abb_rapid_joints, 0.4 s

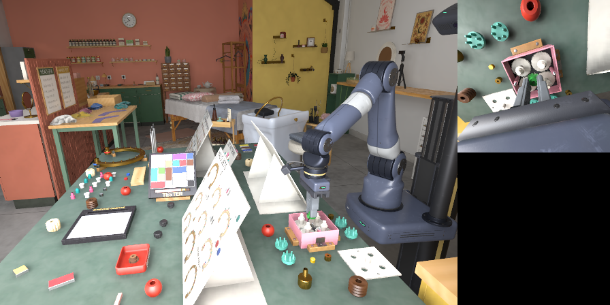R joints -32 29 85 0 66 28, 437 235 91, 0 0 -100, 7 -100 0, 16. Torso joints 411. Base. Camera 736 997 547, -6 -95 -31, -100 7 -3
MoveAbsJ [-32.0,28.8,85.5,-0.2,65.5,27.9], vmax, fine, tool0;
g_MoveTo 16.3;
Set_torso [411.2];
Set_base [0.0,0.0,0.0];

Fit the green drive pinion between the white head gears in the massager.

MoveAbsJ [-32.3,30.2,88.3,-0.2,61.2,28.1], vmax, fine, tool0;
g_MoveTo 0.0;
